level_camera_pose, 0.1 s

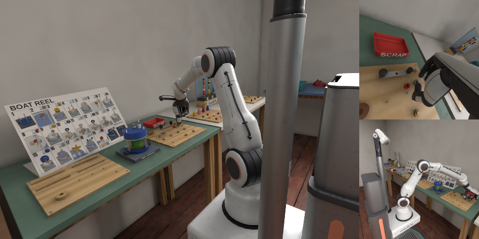R -39 408 1212, 0 100 3, -7 -3 100, 11, tips 24 44 154, 25 90 157, 9 61 105, -14 57 94, -30 55 84. Base. Camera 426, -2 30 95, 100 8 0
R490602553500600503493497600011t500500500i500500500m500500500r500500500l500500500 B500500500

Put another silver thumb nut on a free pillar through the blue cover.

R490606553500600503493497600011l501500499
